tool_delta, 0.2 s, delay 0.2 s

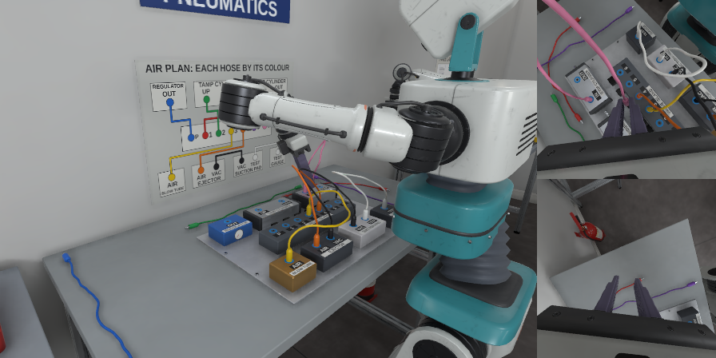R 485 290 1272, 0 100 0, 21 0 -98, 36. L 127 346 950, 38 92 9, 25 0 -97, 13. Base. Camera 462, 0 33 94, 100 -1 0

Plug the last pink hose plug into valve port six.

R500500500 L576489551500527502488
